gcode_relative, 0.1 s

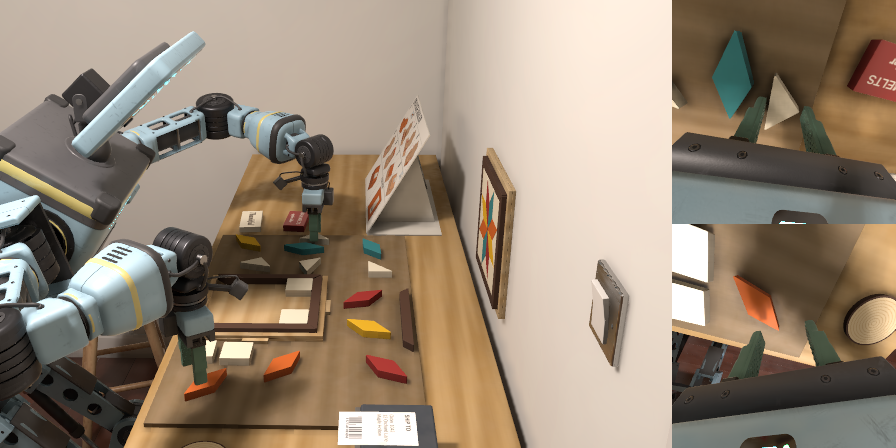R 369 -343 899, 1 0 -100, 47 -88 0, 52. L 560 313 855, 0 0 -100, 11 99 0, 45. Base. Camera 594 -1408 1600, 1 92 -39, 100 -1 -1

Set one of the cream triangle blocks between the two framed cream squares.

T2 G91 G1 X0.0 Y0.0 Z0.0 A0.0 B0.0 C0.0 S29.3
